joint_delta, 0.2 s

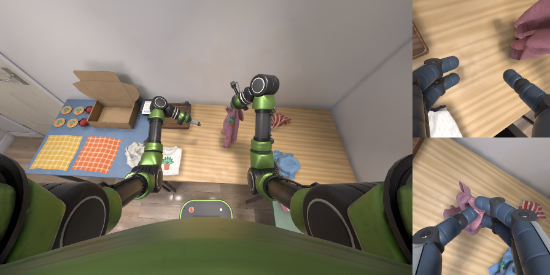R joints -3 15 116 34 -115 71, 593 -148 396, 55 -3 -84, 43 -85 31, 0, tips 0 -11 144, 12 1 146, -12 1 145. L joints 1 16 80 61 -102 60, 586 72 234, 25 -44 -86, -52 -81 26, 53, tips 0 36 145, 12 -35 146, -12 -34 147. Torso joints 818. Base. Head 0 63. Camera 98 0 1003, 45 0 -89, 0 -100 0

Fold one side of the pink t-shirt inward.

R483495510495503515500t500527483i500478487m500481489 L504506470508481422494t500497500i500502500m500503500 B500500500
